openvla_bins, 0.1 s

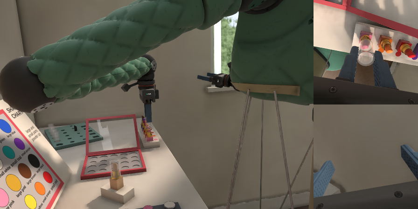R 270 -162 1443, -80 -25 54, 59 -21 78, 110. L -33 55 1016, 6 98 20, -18 -19 97, 25. Base. Camera 1155, -5 -98 -20

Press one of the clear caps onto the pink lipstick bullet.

128 128 128 128 128 128 255 128 132 129 128 128 128 38 128 128 128
